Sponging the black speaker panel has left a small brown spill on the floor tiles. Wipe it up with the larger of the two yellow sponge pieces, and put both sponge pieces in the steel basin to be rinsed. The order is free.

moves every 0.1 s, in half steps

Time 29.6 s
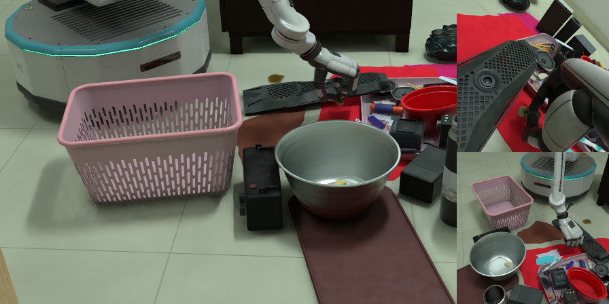C533 R562741691504600501598496520000t524554654i527572656m509563594r486559584l469558576e473598711

hold
hold
hold
hold
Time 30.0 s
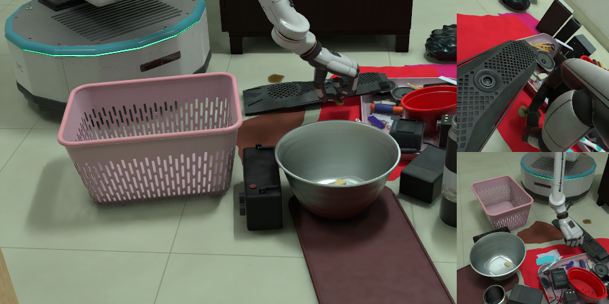C533 R562741691504600501598496520000t524554654i527572656m509563594r486559584l469558576e473598711

hold
hold
R498476501502502499500
R497452504
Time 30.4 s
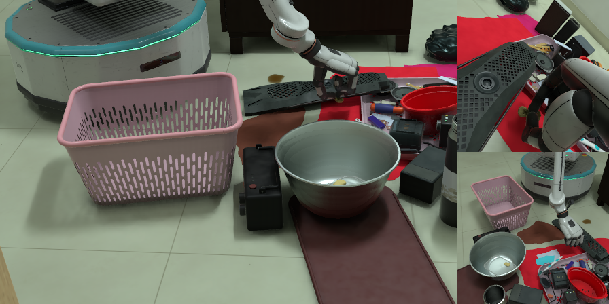C533 R562738691504600501598496519000t524554654i527572656m509563594r486559584l469558576e473596711

R493430513501504497500
R485424528504506498500
R476436546506508499500
R466462562507510501500
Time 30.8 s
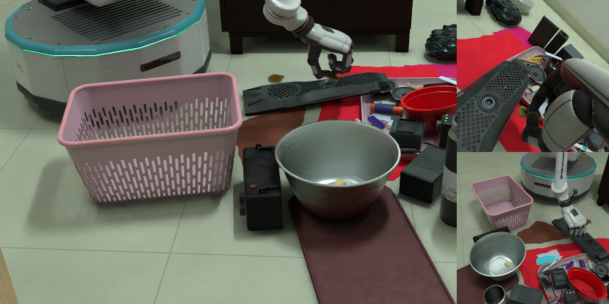C533 R558724698506600504599493514000t524554654i527572656m509563594r486559584l469558576e471580714

R460484572506510504500
R460496576507510505500
R460502576505510506500
R460504576503508505500
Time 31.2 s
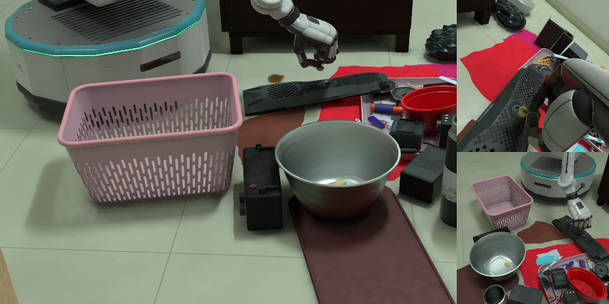C533 R550723712504600507600496506000t524554654i527572656m509563594r486559584l469558576e471570722

R461502573501506506500
R461502573499506507500
R461502575498504510500
R461506575498504510500
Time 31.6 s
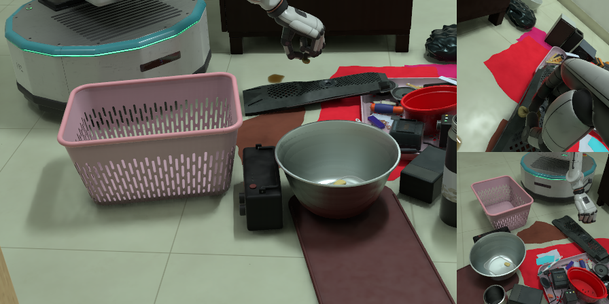C533 R541724730498600506600502501000t524554654i527572656m509563594r486559584l469558576e472565731

R464510576496502509500
R463522574496500509500
R467544568494500510500
R472566556495500512500
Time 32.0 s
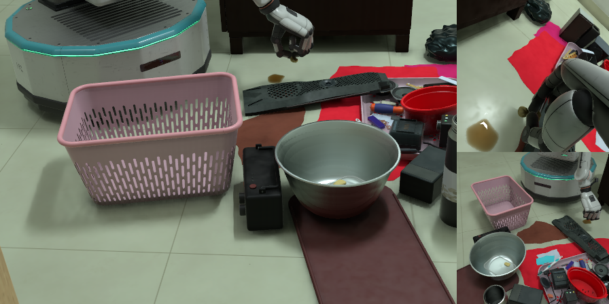C533 R533732745491600502600509499000t524554654i527572656m509563594r486559584l469558576e476565742

R480578541496500511500
R489578523499500507500
R496560511499500503500
R499540503
